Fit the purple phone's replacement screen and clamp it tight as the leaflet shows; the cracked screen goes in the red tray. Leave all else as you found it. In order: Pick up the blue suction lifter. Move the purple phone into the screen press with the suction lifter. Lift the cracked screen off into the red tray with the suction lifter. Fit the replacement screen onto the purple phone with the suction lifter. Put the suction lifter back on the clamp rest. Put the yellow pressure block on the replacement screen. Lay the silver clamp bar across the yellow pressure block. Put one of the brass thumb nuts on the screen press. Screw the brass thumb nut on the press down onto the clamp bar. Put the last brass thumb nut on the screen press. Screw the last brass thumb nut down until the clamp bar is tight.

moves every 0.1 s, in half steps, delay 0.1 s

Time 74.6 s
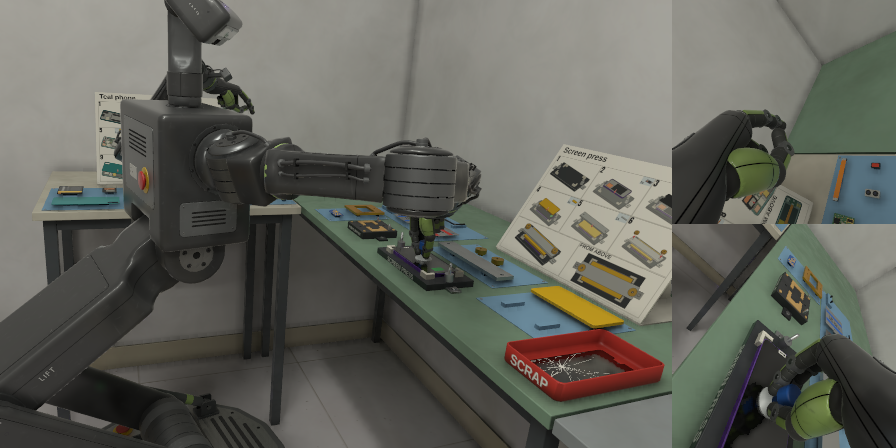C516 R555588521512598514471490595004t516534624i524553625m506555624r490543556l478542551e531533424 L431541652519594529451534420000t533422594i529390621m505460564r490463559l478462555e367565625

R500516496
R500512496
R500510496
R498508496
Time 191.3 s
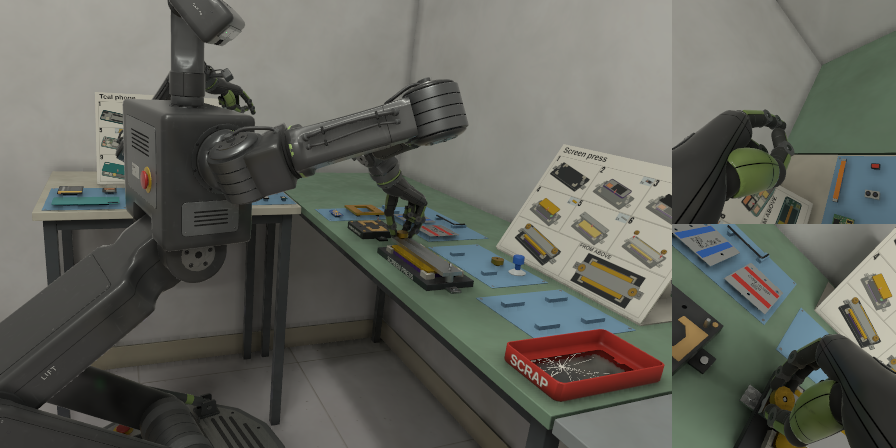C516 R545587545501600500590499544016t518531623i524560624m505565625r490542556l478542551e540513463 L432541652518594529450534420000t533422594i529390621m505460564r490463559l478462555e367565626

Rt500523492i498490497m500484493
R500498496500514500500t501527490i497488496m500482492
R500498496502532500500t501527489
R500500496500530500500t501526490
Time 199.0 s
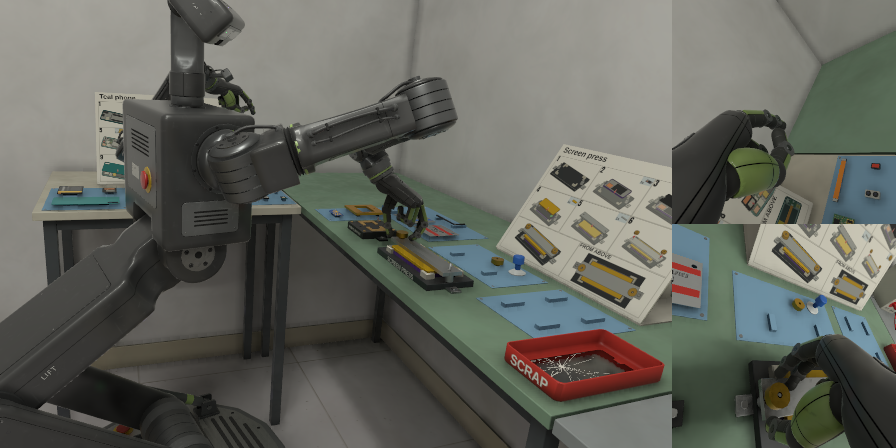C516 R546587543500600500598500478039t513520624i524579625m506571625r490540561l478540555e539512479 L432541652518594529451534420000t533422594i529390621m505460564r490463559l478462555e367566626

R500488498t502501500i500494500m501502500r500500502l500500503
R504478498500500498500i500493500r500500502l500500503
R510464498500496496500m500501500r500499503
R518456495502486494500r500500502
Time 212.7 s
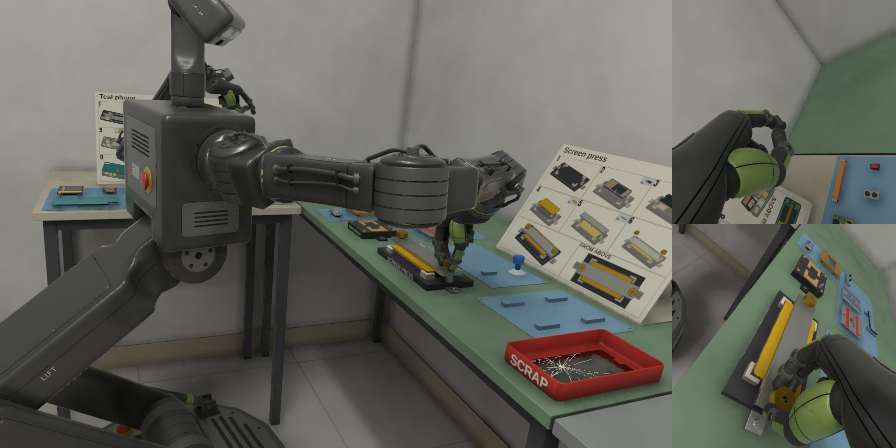C516 R563586497503600500485501599016t520531623i523561623m505564623r490540562l479539556e523536414 L432541652518594529450534420000t533422594i529390621m505460564r490463559l478462555e367566626

R502498504504590500500t498533485i498488496m501485494r500500497l501501498
R502498504504588500500t497529488i498490497m501486494l500501498
R502498504504588498500t496524490i498492497m501488495r500501497l500500498
R502498502504588498500t496520493i499494498m500490496l500500498
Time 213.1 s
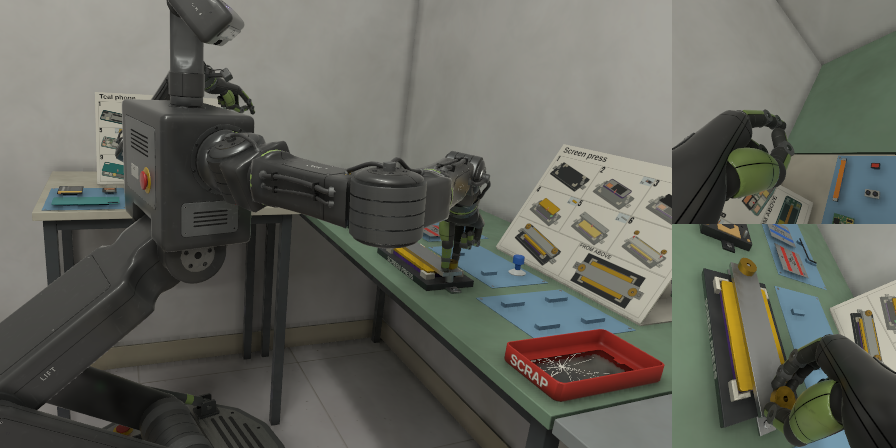C516 R563586498502600500548499588016t519532623i523561624m506565624r490540559l479541553e518539409 L432541652518594529451534420000t533422594i529390621m505460564r490463559l478462555e367566626

R504498502504588498500t497517494i499496499m500491497l500501498
R504498502504590498500t498515495i499497499m500490496r499501498
R504498500504598500500
R504498498504604500500t499516494i499495498m500489495r499501499e557462569
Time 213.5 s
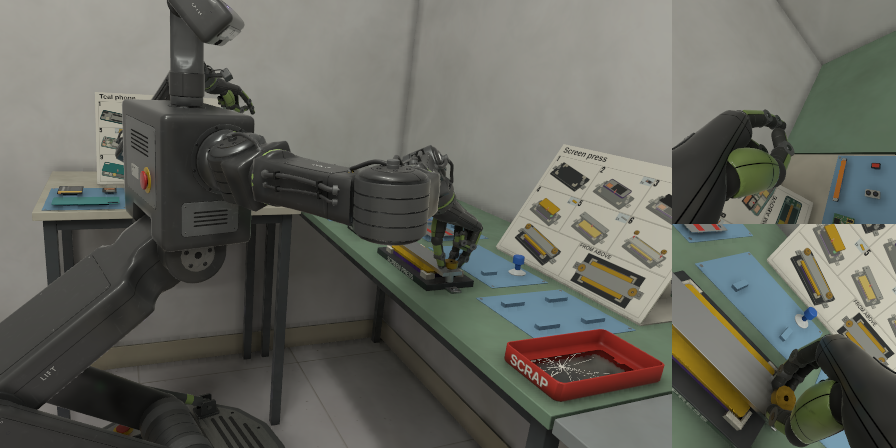C516 R563586498503600500592497540018t517531623i523562624m506567625r490542556l478541551e524536415 L432541652518594529451534420000t533422594i529390621m505460564r490463559l478462555e367566626

R502496498504608500500t499518494i499494498m500487495r500501499
R500496496504612500500t500519494i499493498e561456603
R498496496504616500500t500521492i499491497m499485494
R496498496504616500500m499486494e541462602
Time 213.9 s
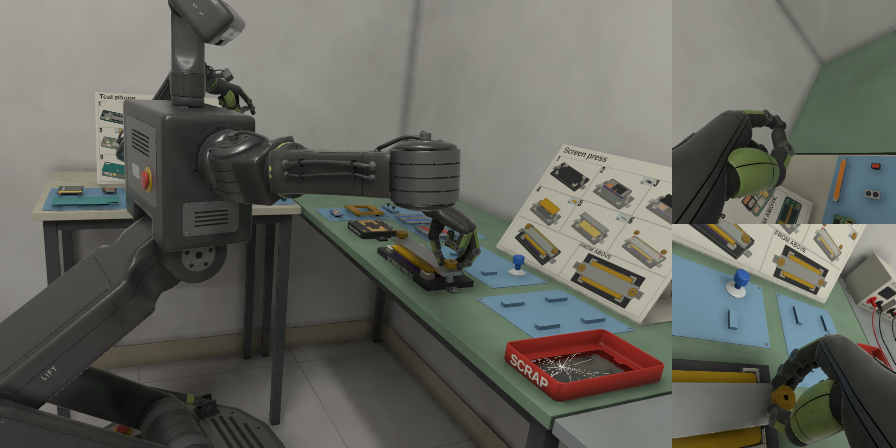C516 R564586498503600501592497462017t517532623i523563624m506567625r490543556l478542551e536528434 L432541652518594529451534420000t533422594i529390621m505460564r490463559l478462555e367566625

R496498496502614502500t499510497i499496499m500493498e527452595
R494496494502612502500t499499500i499500500m501500500e514448585
R492496494502556502500t499497500i499502500m501502500
R492496496498468502500t498496500i500504500m500504500e489480483
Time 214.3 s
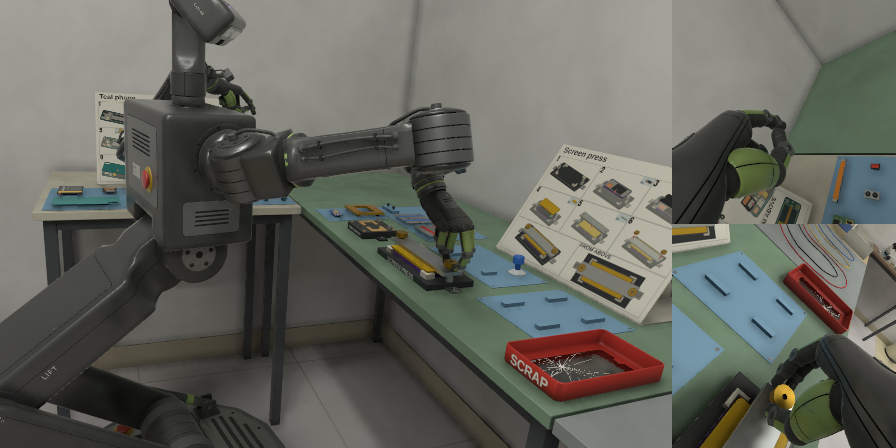C516 R564586498504600500538498408020t518531623i524564625m506568625r490543556l478542551e540519450 L432541652518594529450534420000t533422594i529390621m505460564r490463559l478462555e367566625

R494498496496408504500t499496500m500504500e481496439
R496500498496388504500m500502500
R500502498496386502500m500499500
R500502500496386502500i499500499m500499500
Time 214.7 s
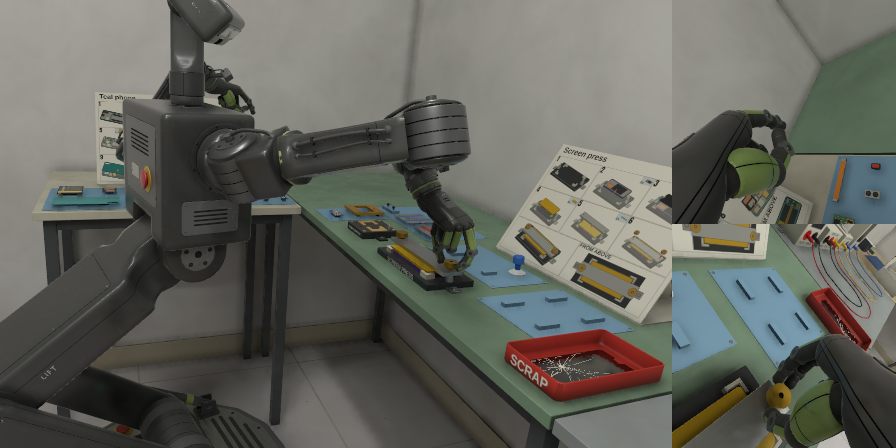C516 R563586498503600500586497449028t517527623i524568625m507572625r490543556l478542551e534521434 L432541652518594529451534420000t533422594i529390621m505460564r490463559l478462555e367566625

R500500500496388502500t500498500r500499501l500500501e445562389
R500500500498390500500t499498500i500501500r500498502
R500500498498396500500t499498501r500499504l500500503
R500498500498404500500t499498501i500502501r500499503l500499503
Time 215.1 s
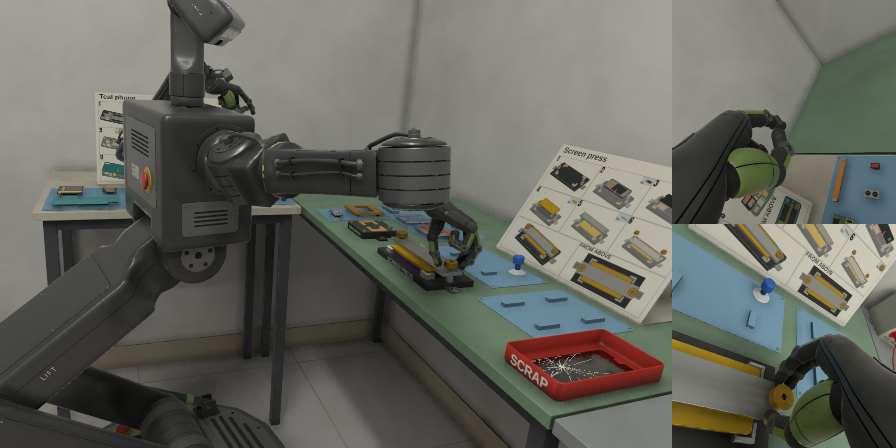C516 R563586498503600499596497528029t517525623i523569624m507571625r490541557l478541552e523534414 L432541652518594529450534420000t533422594i529390621m505460564r490463559l478462555e367566626

R502498502498410502500t499498501i500502501r500499506l501498505
R500500502498414502500l500499503
R500500500498418500500t499499500r500500504
R502500500498418500500t499502500m500499500r500500503l501499503
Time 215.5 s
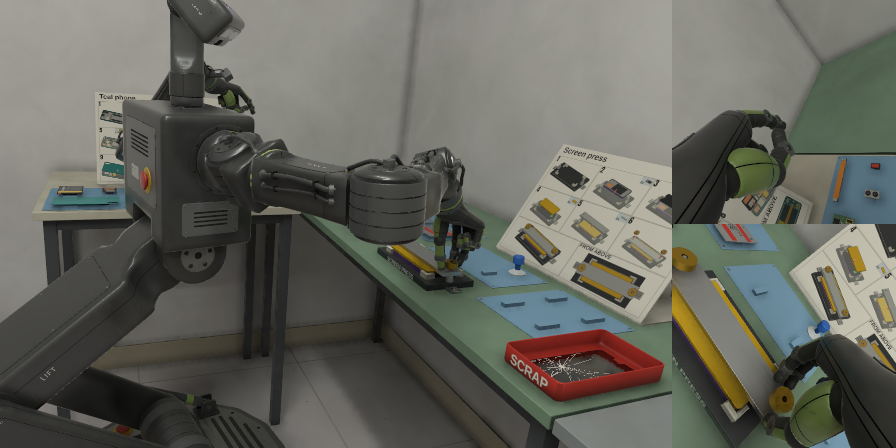C516 R563586498503600499559499580033t516523625i524571625m507571625r490540563l478540557e518538409 L432541652518594529451534420000t533422594i529390621m505460564r490463559l478462555e367566626

R502500500498418500500t500507499i500497500m500497500r500500501l501499502
R500498502498416500500t500502500i500499500m500499500r500500501l501499502
R498500500496410502500t501510498i500494499m500495499r500500499l501500500
R500500502496400502500t502523493i499488497m499489496r500501498l500501498
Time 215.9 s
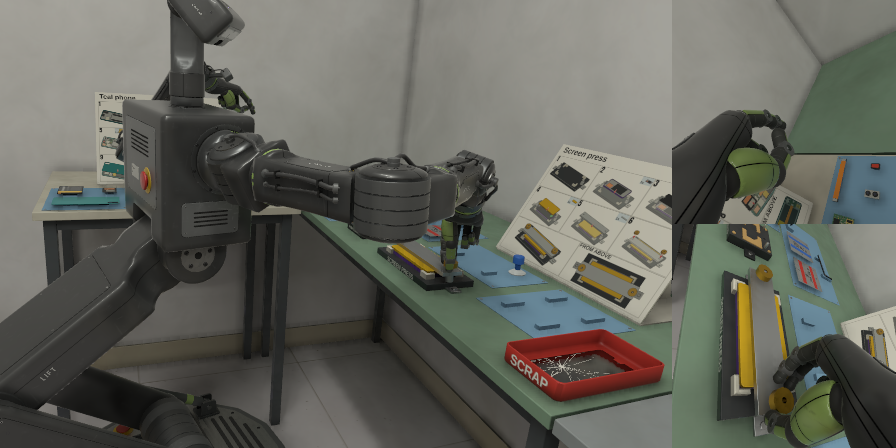C516 R563586498503600500503500600028t516526624i524569625m507569625r490540565l479539559e523536414 L432541652518594529451534420000t533422594i529390621m505460564r490463559l478462555e367566626

R500500502498426500500t503537484i498482494m499483493r500500497l500500497
R502498506502506500500t502538482i498484494m499484493r500500497l500500497
R502496506504572500500t498536483m500483493r500500497l501501498
R502496504504592498500t495531485i498489496r500500497l501501498
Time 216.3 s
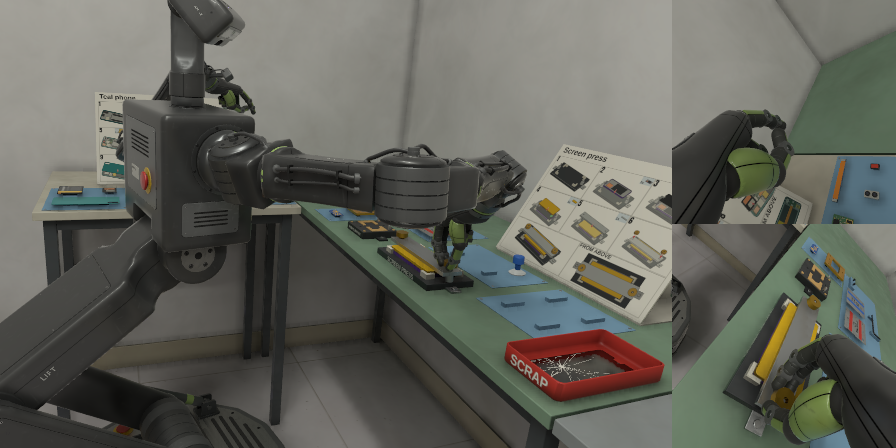C516 R563586497502600500480501598011t524535622i523559623m506564624r490540562l479539556e523536414 L432541652518594529450534420000t533422594i529390621m505460564r490463559l478462555e367566626

R504496504504590498500t493527488i498490497m500484494r500500497l500501498
R504496504504586498500t491521491i499493498m499488495l500500498
R504496502504586498500t491517493i500495499m499490496r500501497l500500498
R506498502502586498500t490512496i500499500m499492497l500501498
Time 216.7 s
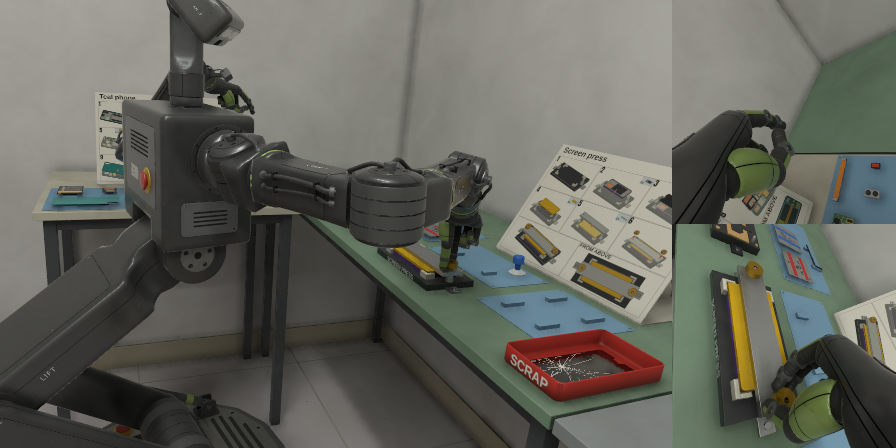C516 R562586498503600500543499590013t521534623i523559623m506565625r490540559l479540553e518539409 L432541652518594529451534420000t533422594i529390621m505460564r490463559l478462555e367566626

R508498500504586498500t492508497i500501500m500493497e508488510
R508496498504588498500t493507497i500502500m500493497r499501499l500501499e521480521
R508496496504592498500t495507498m500491497e536476538
R506498496502604498500t496510497i500499500m499489496r500501499e555476559
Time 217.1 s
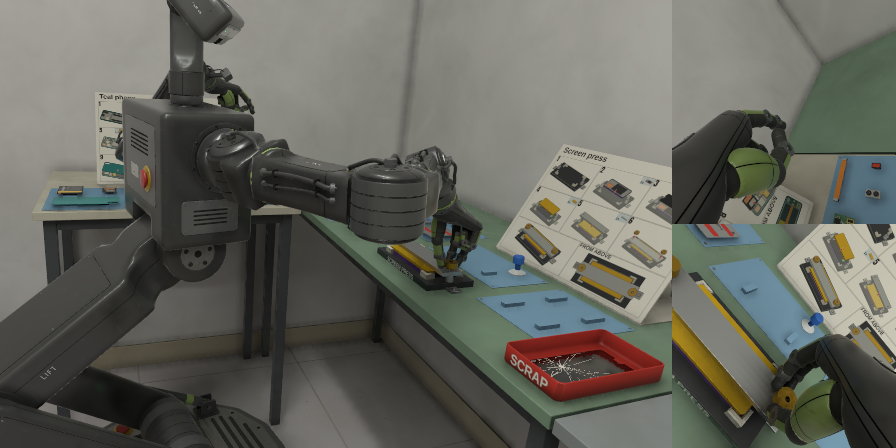C516 R562586498502600501588498548017t516532623i524561624m507568625r490541557l478541551e522536413 L432541652518594529451534420000t533422594i529390621m505460564r490463559l478462555e367566625

R504498496502612498500t498517494i499495498m499486494r500502499
R502498494504614498500t498518494i499494498m498485494e563456597
R500496492504616500500i499493498m498483493
R498496490502618500500t498518494e547468602
